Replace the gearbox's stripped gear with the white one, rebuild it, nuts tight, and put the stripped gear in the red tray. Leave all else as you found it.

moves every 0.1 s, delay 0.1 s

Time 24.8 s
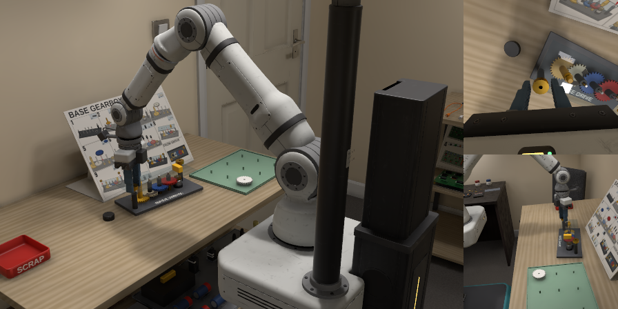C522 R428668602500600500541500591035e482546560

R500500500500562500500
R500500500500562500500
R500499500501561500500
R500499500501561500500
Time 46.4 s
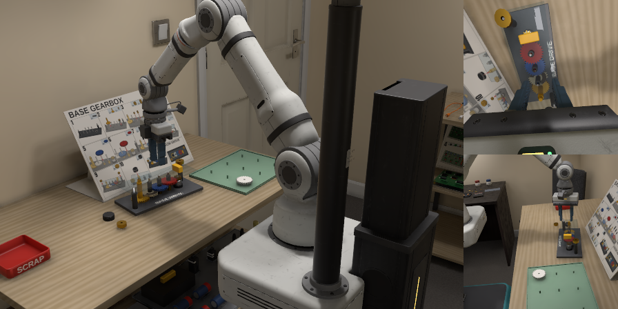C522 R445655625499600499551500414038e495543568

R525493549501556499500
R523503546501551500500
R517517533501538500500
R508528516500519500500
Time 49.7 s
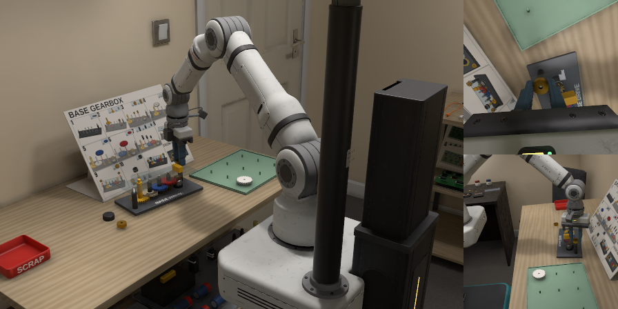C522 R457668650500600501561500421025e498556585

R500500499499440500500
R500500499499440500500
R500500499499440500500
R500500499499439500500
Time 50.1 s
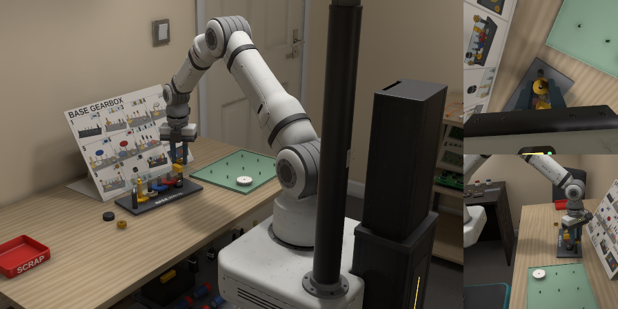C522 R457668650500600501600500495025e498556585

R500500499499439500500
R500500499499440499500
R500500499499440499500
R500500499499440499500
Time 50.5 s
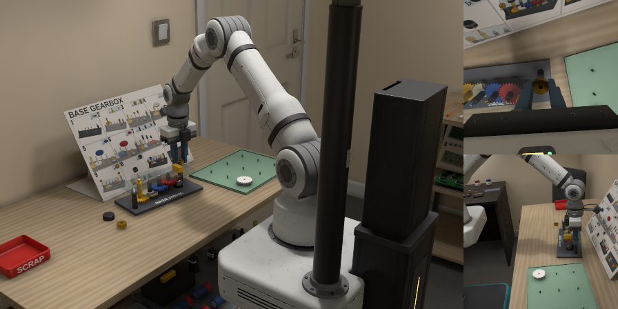C522 R457668650500600501568500573025e498556585

R500500499499439500500
R500500499499439500500
R500500499499440500500
R500500499499440500500
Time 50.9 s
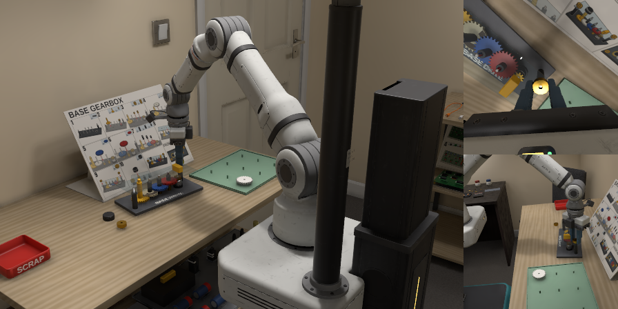C522 R457668650500600500488500599025e498556585

R500500499499440500500
R500500499499439499500
R500500499499439499500
R500500499499441500500
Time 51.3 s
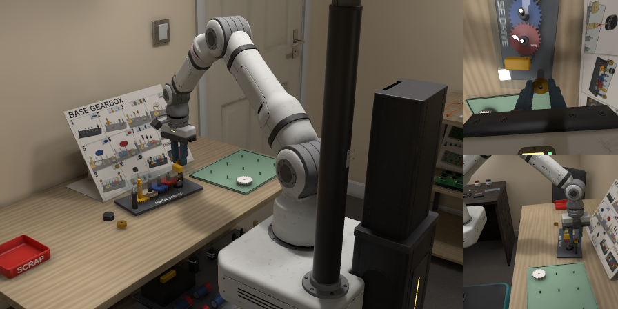C522 R457668650500600501416500555025e498556585

R500500499499446500500
R500500499499454500500
R500500499499472500500
hold
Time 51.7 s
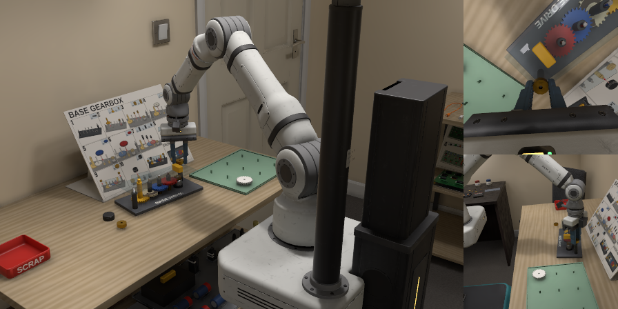C522 R457668650500600501402500481025e498556585

hold
hold
R500500499500500500510
hold
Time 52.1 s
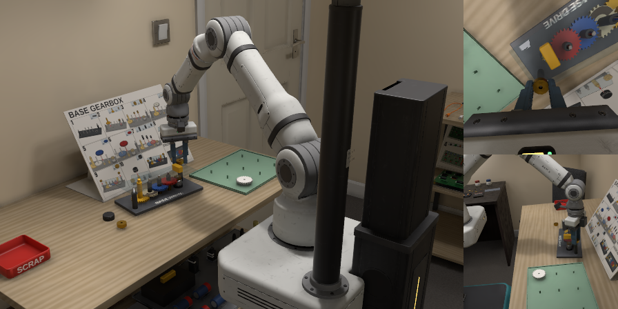C522 R457668650500600501404500472025e498556585

hold
hold
R501500500499510500500
R501500500500528500500
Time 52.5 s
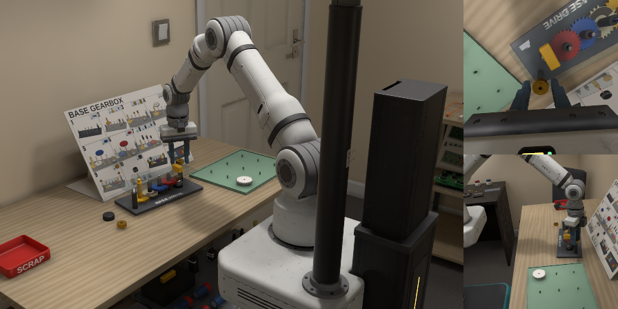C522 R457668650500600500404500473035e498556585

R500500500500544499500
R500499500500554499500
R500500500500559500500
R500500500501561500500
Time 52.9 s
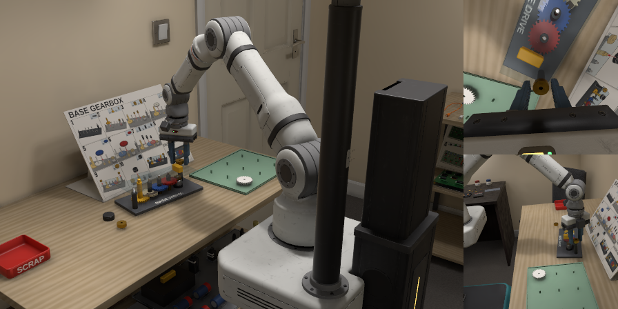C522 R457668650500600500407500537035e497557585

R500500500501561500500
R500499500500561500500
R500499500500561500500
R500500500500561500500
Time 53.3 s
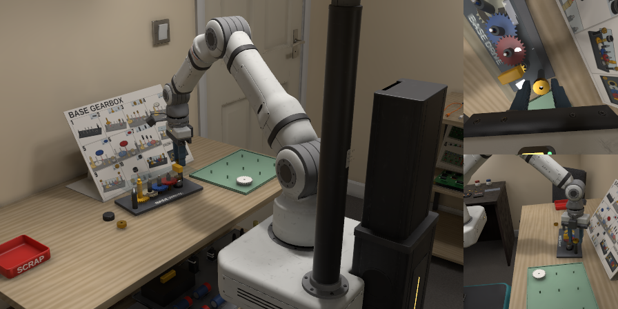C522 R458668650500600500469500595035e498556585

R500500500500561500500
R500500500500561500500
R500499500500561500500
R500500500500561500500
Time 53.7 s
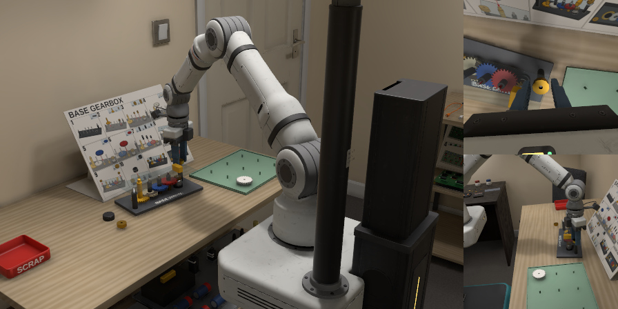C522 R457668650500600500553500585035e498556585

R500500500500561500500
R500500500500561499500
R500499500500561499500
R500500500500561500500
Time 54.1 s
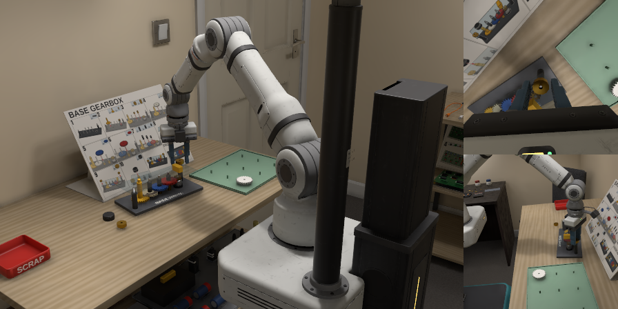C522 R457668650500600500599500513035e498557585

R501500500501561500500
R501500499501561500500
R500499499500561500500
R500499500500561500500
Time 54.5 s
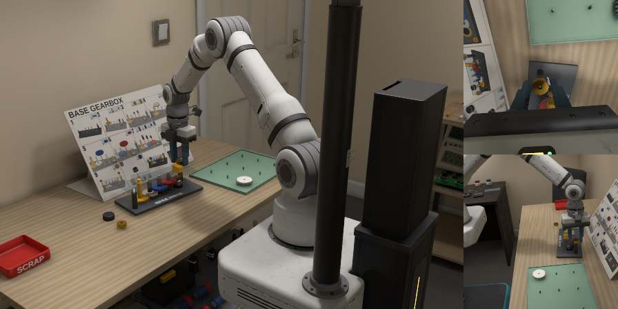C522 R458668649500600500573500432035e498556585

R500500501500562500500
R500500500501561500500
R500500500501558500500
R500500500500552500500
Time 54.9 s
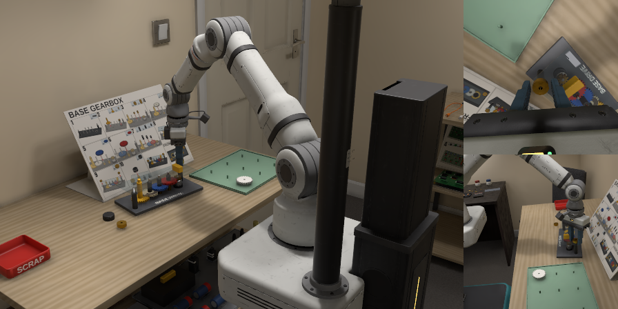C522 R458668650500600500494500400035e498556585

R500500500500538500465
R500500500500518500500
R500499499500505500500
hold
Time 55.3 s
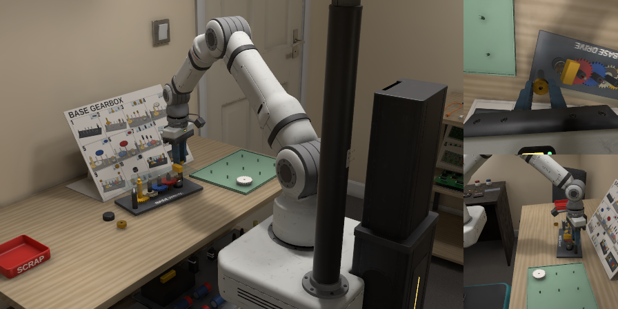C522 R457668650500600500452500412026e498556585

hold
hold
R500499500500490500500
R500499500500472500500
R500499500500456500500
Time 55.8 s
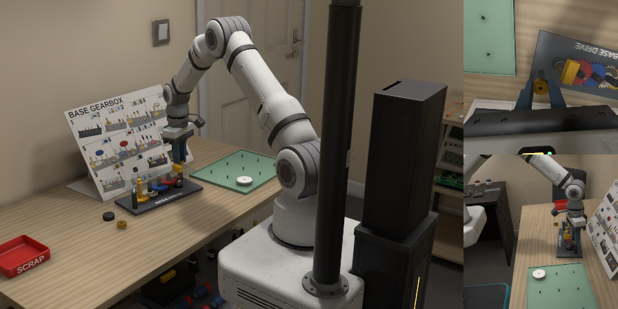C522 R457668650500600500456500410025e498556585

R500499499500446500500
R500499499500441500500
R500499499500439500500
R500499499499439500500
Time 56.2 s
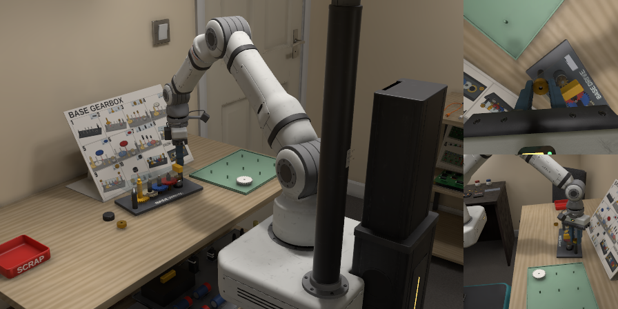C522 R458668650500600500527500404025e498556585

R500499499499439500500
R500499499499439500500
R500499499499439500500
R500499499499439500500
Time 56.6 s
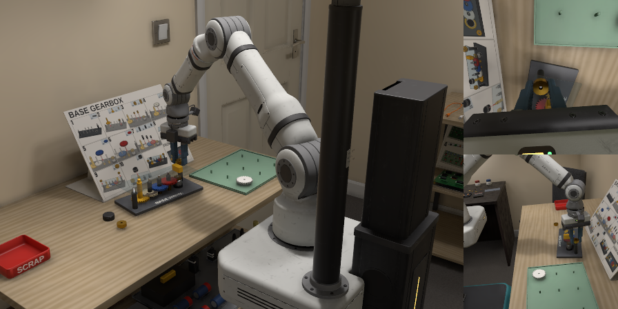C522 R457668650500600501591500459025e498556585

R500499499499438500500
R500499499499438500500
R500499499499439500500
R501499499499439499500
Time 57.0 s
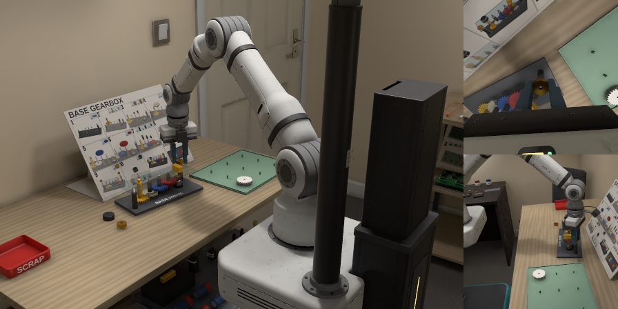C522 R457668650500600501589500545025e498556585

R501499499499439499500
R501499499499439500500
R501499499499439500500
R501499499499439500500
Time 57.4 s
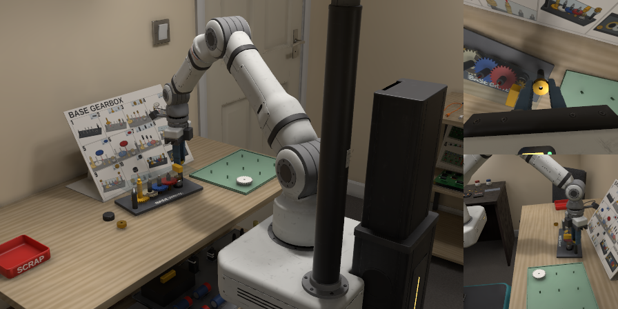C522 R457668650500600500523500597025e498556585

R501499499499439500500
R501499499499439500500
R501499499499439500500
R501499500499439499500
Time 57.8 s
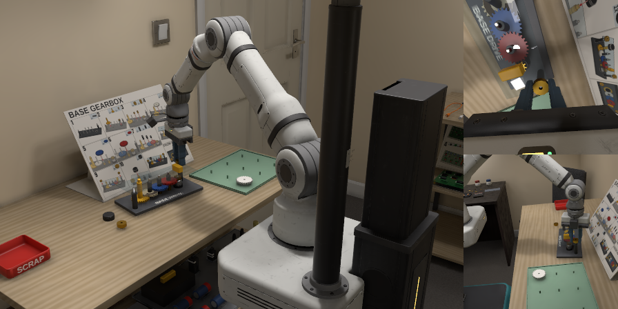C522 R457668650500600500440499580025e498556585

R501499500499438499500
R501499500500442500500
R500499500500448500500
R500499500500462500500
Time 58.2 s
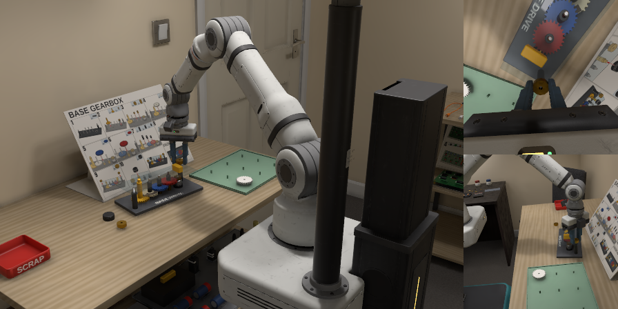C522 R457668650500600500400500506025e498556585

R500499500500481500500
hold
hold
hold
